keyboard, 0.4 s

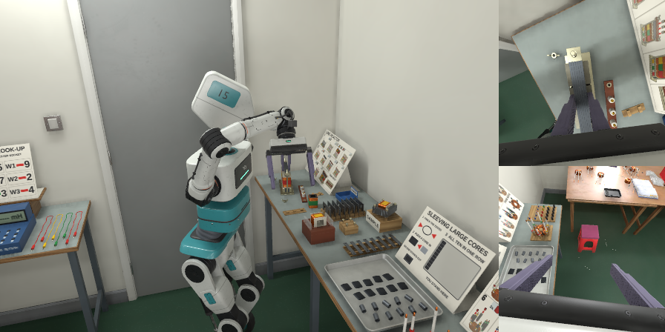R 125 593 1251, 6 77 -64, -100 0 -10, 128. L 177 933 2186, 0 100 0, 100 0 -1, 25. Base. Camera 1060, -2 38 92, 100 5 0

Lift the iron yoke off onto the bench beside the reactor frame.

L> a1 r60 x25
